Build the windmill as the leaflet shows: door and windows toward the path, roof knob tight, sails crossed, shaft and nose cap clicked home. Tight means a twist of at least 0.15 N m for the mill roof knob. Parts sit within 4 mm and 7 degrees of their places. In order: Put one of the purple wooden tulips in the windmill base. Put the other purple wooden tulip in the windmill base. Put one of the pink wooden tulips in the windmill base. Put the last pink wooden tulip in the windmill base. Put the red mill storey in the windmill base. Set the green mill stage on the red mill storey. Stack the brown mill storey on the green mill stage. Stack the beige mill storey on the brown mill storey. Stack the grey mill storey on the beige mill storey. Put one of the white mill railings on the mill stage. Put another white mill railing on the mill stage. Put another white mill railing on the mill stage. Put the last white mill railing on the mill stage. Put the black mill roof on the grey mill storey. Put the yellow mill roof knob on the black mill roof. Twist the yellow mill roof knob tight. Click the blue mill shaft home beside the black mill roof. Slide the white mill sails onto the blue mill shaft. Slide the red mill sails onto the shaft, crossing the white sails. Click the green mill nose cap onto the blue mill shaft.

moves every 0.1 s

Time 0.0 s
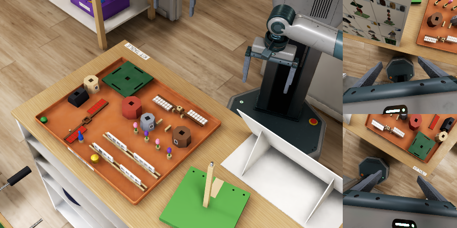C550 R504736578500600500407500536128e478707649 L580753497500600500407500536128e660700472

R501499501 L501499501
R501496501e499499498 L501496501
R501489501e499493498 L501489501e499491500
R502480501e498487496 L502480500e499482500
R502472501e498481495 L502472500e499475500
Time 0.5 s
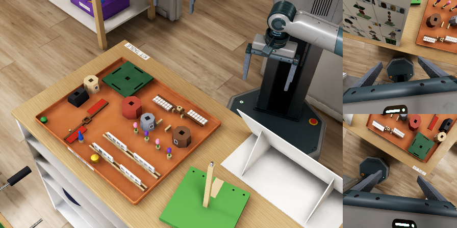C550 R504732578500600500407500536128e478704648 L580749497500600500407500536128e660697472

R502468501e499476496 L502468501e499472501
R502468500e499474498 L501468501e498471501
R502472500e499474498 L501472501e498473500
R502479500e501474502 L501480501e499479500
Re501484502
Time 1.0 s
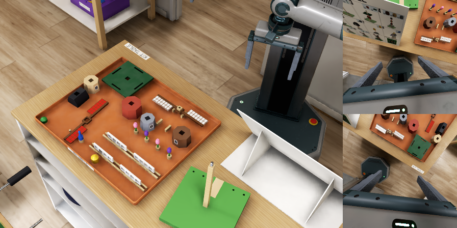C550 R504720578500600500407500536128e478693648 L580737497500600500407500536128e660685472

R501496501
hold
hold
hold
hold
B502499500
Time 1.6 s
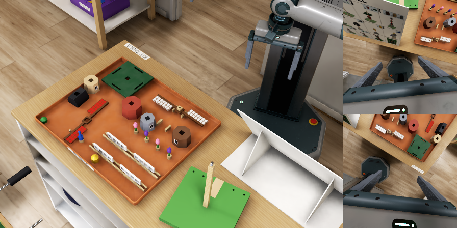C550 R504720578500600500407500536128e478690649 L580737497500600500407500536128e660684472

B509497500
B522492499
B535487498
B544483498
B547482498
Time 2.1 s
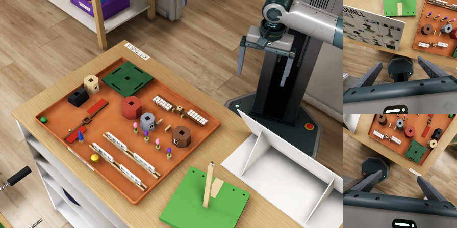C550 R495720568500600500407500537128e469691639 L570737487500600500407500537128e649684461

B545483498
B537486499
B526491499
B513496499
hold
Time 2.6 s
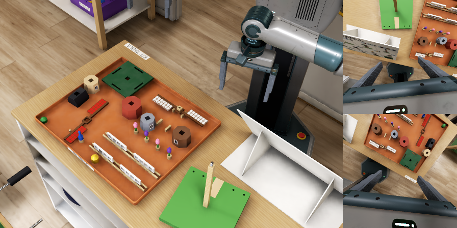C550 R482720555500600500407500537128e458690627 L557737474501600500407500537128e637684448

L503498502
hold
hold
hold
hold
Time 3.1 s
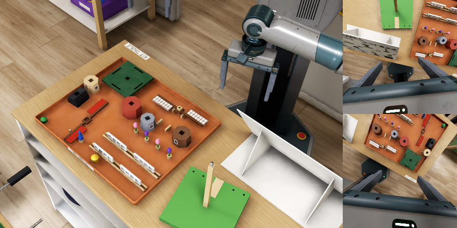C550 R482720555500600500407500537128e458690627 L557737474501600500407500537128e637684448

hold
hold
R502499501 L502499501
R501501498500501500500
R500504494500503499500
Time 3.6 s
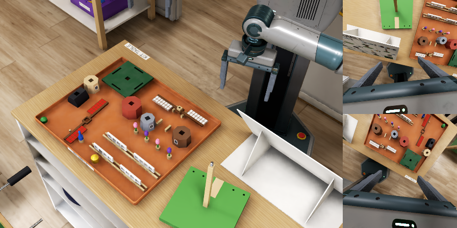C550 R483720555500600500407500537128e458690626 L558737474500600500407500537128e637684448

R500507489499507497500
R499510484499510496500
R499514478499513496500e495514485
R498518472499516495500e494517478
R498522466499519495500e494517476
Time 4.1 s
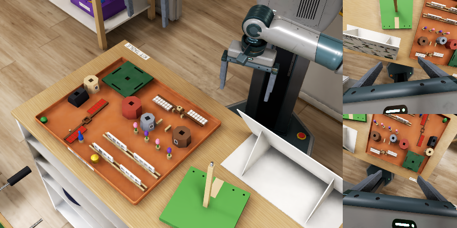C550 R481726547506600499414506551128e456695621 L557737474500600500407500537128e637684448

R499526462500521495500e494520471
R500529457501523495500e494521466
R501532454502524495500e495520463
R502535451502526496500e497518459
R503538449503526498500e498517456
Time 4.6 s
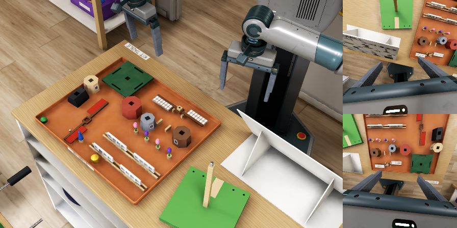C550 R480739528514599498438510578128e453704606 L557737474500600500407500537128e637684448

R504540448504527500500e499514454
R504540449505526502500e500511453
R504540450505526503500e502508452
R504538452504525505500e504506452
R503537454503524507500e505502454
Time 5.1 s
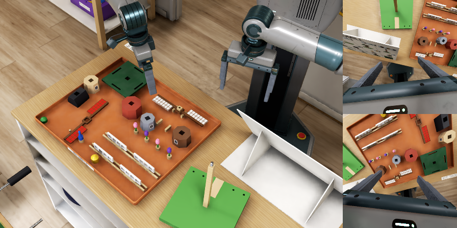C550 R481757505512599501474502597128e454709585 L557737474500600500407500537128e637684448

R502534458503522509500e506500456
R500531462502521510500e507497458
R499527466501519511500e508496460
R497523470500517511500e508495465
R496519474500514510500e508496469
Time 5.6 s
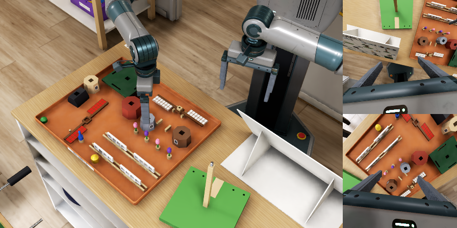C550 R481771488498600504506496600128e456708567 L558737474500600500407500537128e637684448

R495515478499512509500e508495472
R496511483499510508500e507495477
R496507487499507507500e506495481
R498505492499505505500e504498488
R499502496e503498491
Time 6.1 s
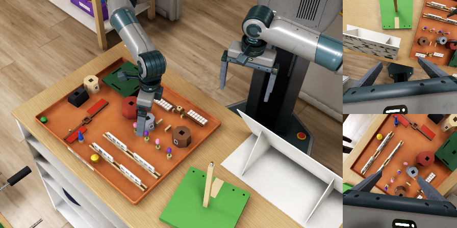C550 R479777480488599505520498598128e459705557 L558737474500600500407500537128e637684448

Re501499497
hold
hold
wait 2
R503497501
hold
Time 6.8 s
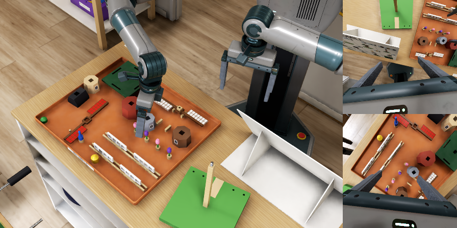C550 R478777480487599504521498598128e459705557 L557737474500600500407500537128e637684448

hold
hold
hold
R501510500500500500460 L513499502e509493498
R501521500500500500460 L526499503e523486495
R501529501500500500460 L542498504e539487491
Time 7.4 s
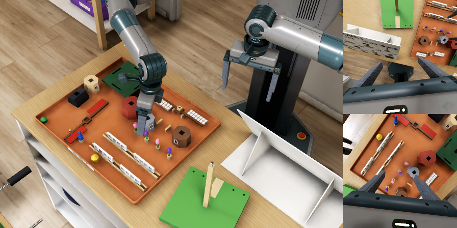C550 R478780480487599505521498598089e459706557 L561737474500600500407501537128e640682447

R502529501500500501460 L552499505e545494490
R502524501500500501460 L556499506
R501518500500500500460 L553499506
R501510500499500500460 L546499505
R500504501499500500488 L537499504
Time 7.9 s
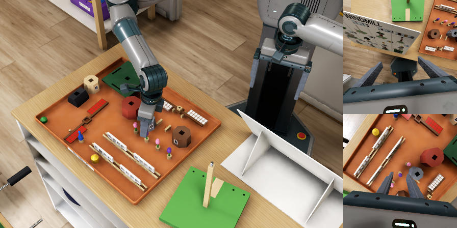C550 R479790480487599505522498598043e460711556 L583737476500600499407500537128e660680443

L528500504
L521500503
L513499502
L507499501
hold
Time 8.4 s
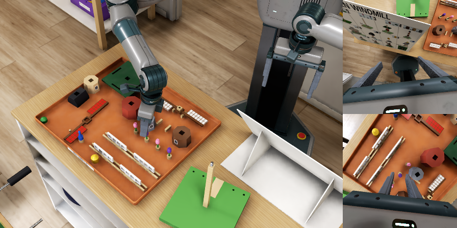C550 R479791480487599504521499598040e460711557 L591737477500600500407500537128e668681443

hold
hold
hold
L502499501
hold
L502498501
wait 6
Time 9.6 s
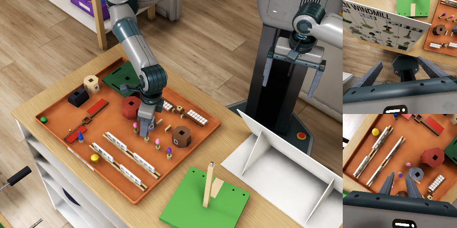C550 R478791480487599504521499598040e460711557 L591737477500600500407500537128e668680443

R502506502
R502514503499499500500
R502518503
R501517502
R501512501
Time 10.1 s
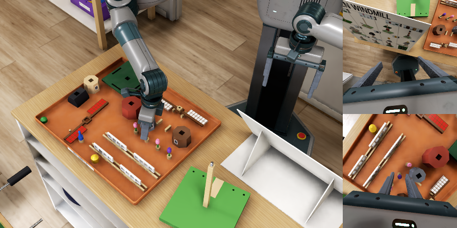C550 R479797481487599503521499598040e460713558 L591737477500600500407500537128e668680443

R501509500
hold
hold
hold
R501499501500500500460
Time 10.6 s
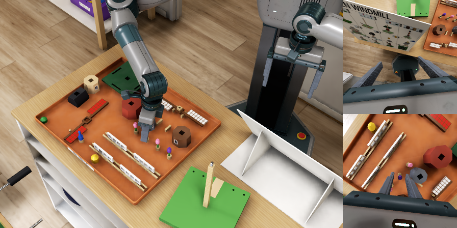C550 R479799480487599503521500598040e461715557 L591737477500600500407500537128e668680443

hold
hold
hold
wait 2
R502492501
R502485500
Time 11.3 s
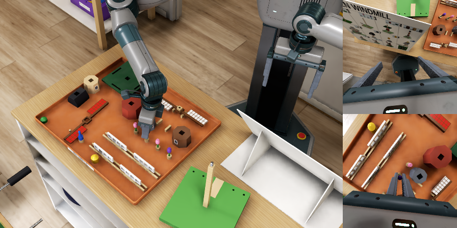C550 R479798481487599503521499598014e461714557 L591737477500600500407500537128e668680443

R503475499499502501500
R507469496500504500500
R516465490500510500500
R527465483500517499500
R537471475499522499500 L502500500
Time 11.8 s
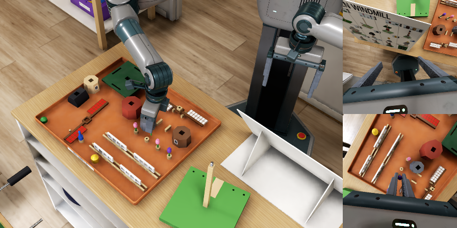C550 R485785476488599504534500594014e461710554 L591737477500600500407500537128e668680443

R544477470499524499500
R551484465499527499500
R557488461499529499500
R561494458500531500500
R563497457500532500500
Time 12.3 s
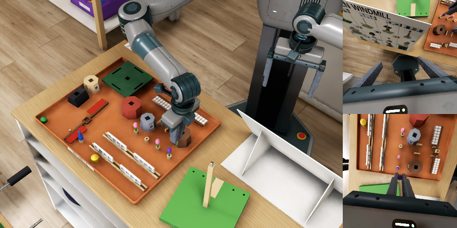C550 R508779459492599509571500571014e473711532 L591737477501600500407500537128e668680443

R564500457500532500500
R564503458499532500500
R563506458500532501500
R561508459500532501500
R556510461500530501500
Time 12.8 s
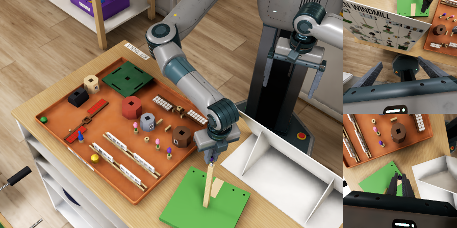C550 R535782440497599513596500528014e496714509 L591737477500600500407500537128e668680443

R550511465500526501500
R542513471500520501500
R534514477499515501500
R523516485499509501500
R514515491
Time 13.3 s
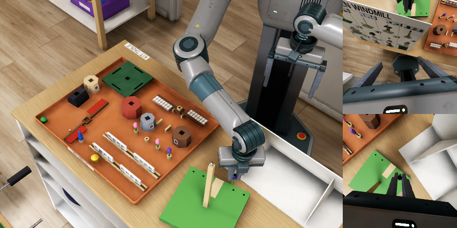C550 R551788429499599515600501502014e517717498 L592737477500600500407500537128e668680443

R507513496
R503510498
R501508500
R500506501
hold
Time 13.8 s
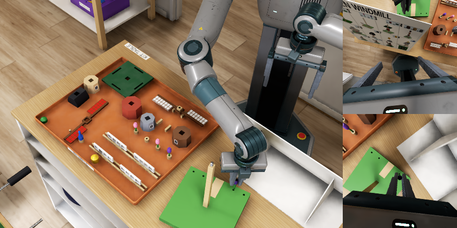C550 R553793427499599514600501502014e520719497 L592737477500600500407500537128e668680443

hold
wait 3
R499499502
R498499503
hold
hold
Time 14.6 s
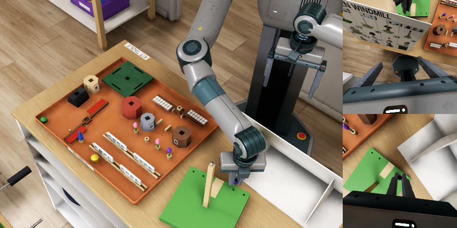C550 R552793428499599514600501502014e519719497 L592737477500600500407500537128e668680443

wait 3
R500499501
hold
hold
R501502501499500499500
R501504501
R501506501
R500505501
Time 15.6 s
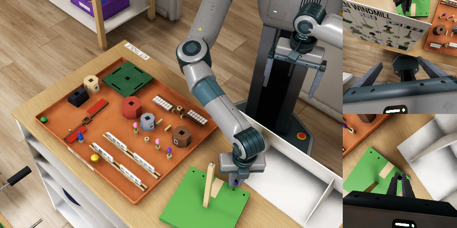C550 R552794428500599513600500502014e519720497 L592737477500600500407500537128e668680443

R500505501
R500506502
R500507502
R500508502
R500505501
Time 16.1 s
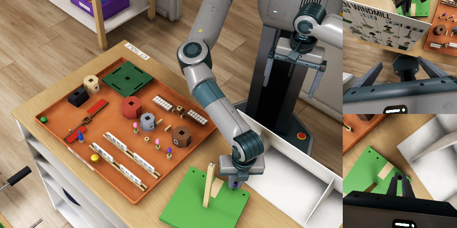C550 R552798428500599513600500502014e520722497 L592737477500600500407500537128e668680443

hold
hold
R500500501499500500516
hold
hold
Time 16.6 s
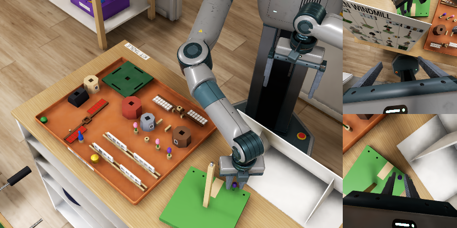C550 R552799428500599513600500502030e520722498 L592737477500600500407500537128e668680443

hold
R500496502
R500487502
R500475501
R500465501
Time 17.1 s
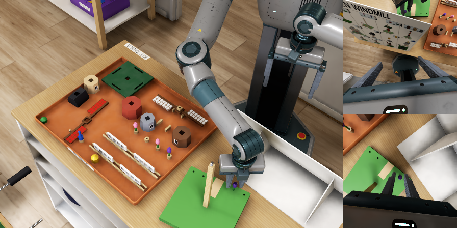C550 R552795428500599513600500502030e519721498 L592737477500600500407500537128e668680443

R497462503
R489466509
R478472515501501500510
R464481525500507500500
R452486532500516500500
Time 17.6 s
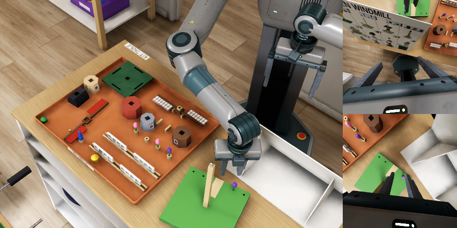C550 R546782432500599513600500500040e509714501 L592737477500600500407500537128e668680443

R444492538500525499500
R441496540500532499500
R441500540501537499500
R442503540502538500500
R445505538502534500500
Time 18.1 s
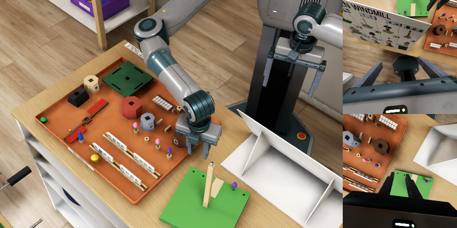C550 R521780449506599511589500454040e484716520 L591737477500600500407500537128e668680443

R450507535502528500500
R457510530501517499500
R465512524501508500500
R475515518
R484516512
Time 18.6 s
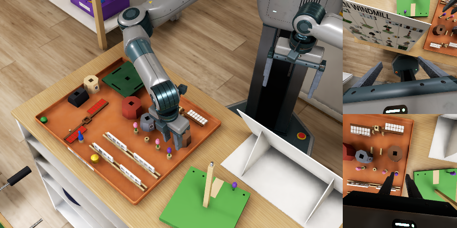C550 R502785461509599510574500433040e472719536 L591737477500600500407500537128e668680443

R492515506
R497512503500500500500
R500507501
hold
hold
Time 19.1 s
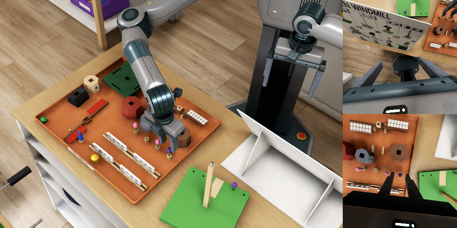C550 R500790462509599510574500433040e472721538 L591737477500600500407500537128e668680443

hold
hold
hold
R502498500
R503498500
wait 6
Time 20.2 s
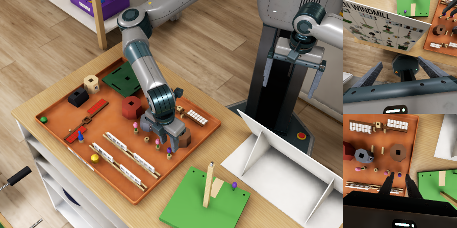C550 R500790462509599510574500433040e472721538 L591737477500600500407500537128e668680443

R501507501
R501515501
R501520502
R501518501
R501513501
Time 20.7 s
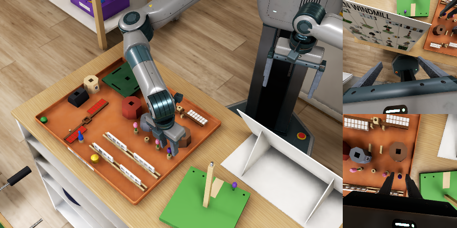C550 R500797462509599511574500433040e472724538 L591737477500600500407500537128e668680443

R502508501
R502504501
hold
hold
R501499500500500500460
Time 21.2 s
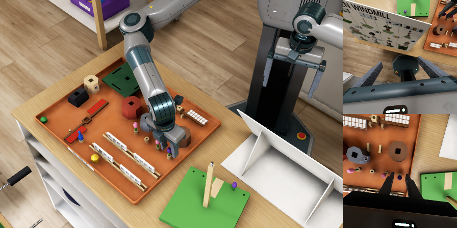C550 R500799462509599510574500433040e473725538 L591737477500600500407500537128e668680443

hold
hold
hold
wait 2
R501492501
R501485501
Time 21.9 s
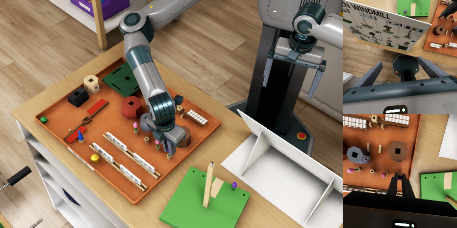C550 R500798462509599510574500433014e473725538 L591737477500600500407500537128e668680443

R505477497500502500500
R512474492500504500500
R527474481500508500500
R541477472500512500500
R550482465500514500500
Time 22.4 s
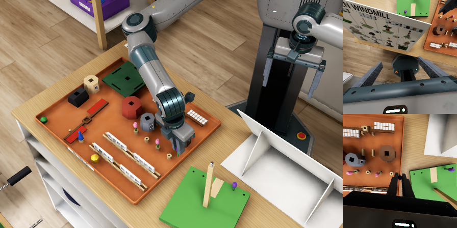C550 R510788455511599509566500425014e476721532 L591737477500600500407500537128e668680443

R552488463500515500500
R547495467499513500500
R540501472499512499500
R529508480499508499500
R519512488499505499500
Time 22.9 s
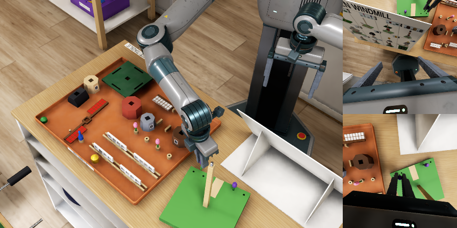C550 R528788442513599507552499415014e489722518 L592737477500600500407500537128e668680443

R509513495
R503511499
R501508500
R501506501
R501504501
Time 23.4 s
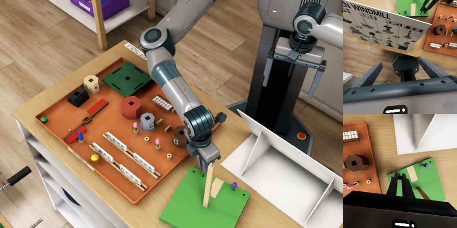C550 R529792441513599507551499414014e491724517 L591737477500600500407500537128e668680443

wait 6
R500499501
hold
hold
hold
hold
hold
R500501501500500501500
R500503501
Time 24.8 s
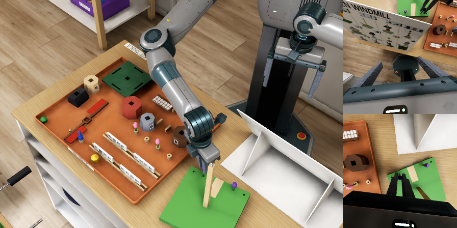C550 R529793441513599507551499414014e491725517 L591737477500600500407500537128e668680443

R501504501
R501504501
R501504501
R500504501
R501505501
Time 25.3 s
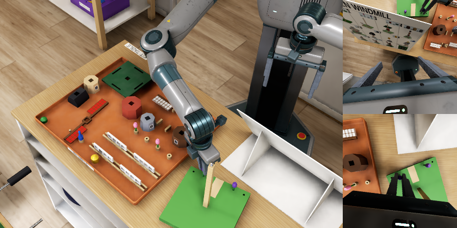C550 R529795441513599507551499414014e491726517 L591737477500600500407500537128e668680443

R500506501
R501507501
R501506501
R501504501
hold
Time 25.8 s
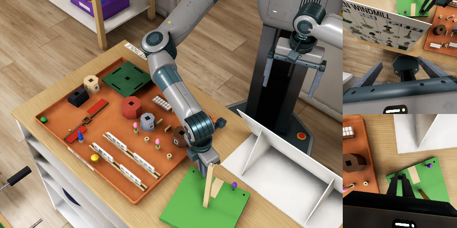C550 R529798441513599507551499414014e492727517 L591737477500600500407500537128e668680443

hold
hold
hold
R500499501500500500516
hold
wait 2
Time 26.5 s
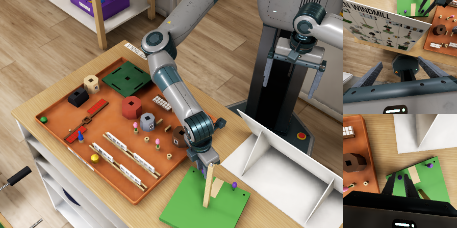C550 R529798441513599507551499414030e492727517 L591737477500600500407500537128e668680443

R501492501
R501479501
R500467502
R498461503
R490463509500499500500
